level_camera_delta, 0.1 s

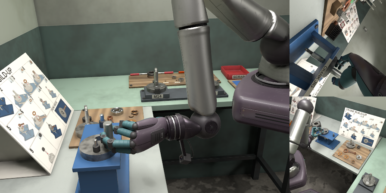R -97 342 570, -91 -2 41, -41 0 -91, 32, tips 15 23 124, 23 70 125, 6 70 125, -10 41 62, -21 40 56. Base. Camera 491, -1 40 92, 100 4 0

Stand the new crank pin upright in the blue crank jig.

R500498500500500500501t500499500i500500500m500500500r500500502l500500502 B500500500
